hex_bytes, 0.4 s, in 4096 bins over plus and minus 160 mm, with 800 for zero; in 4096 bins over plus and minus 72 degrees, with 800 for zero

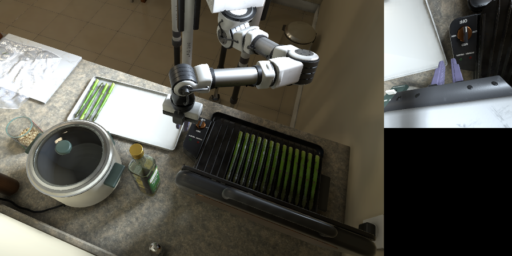R -8 741 426, -1 100 -3, 95 0 -32, 16. Base. Camera 1756, 3 87 49, 100 -3 0

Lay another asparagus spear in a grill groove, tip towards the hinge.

8C02928D88068137DFDA7800800800
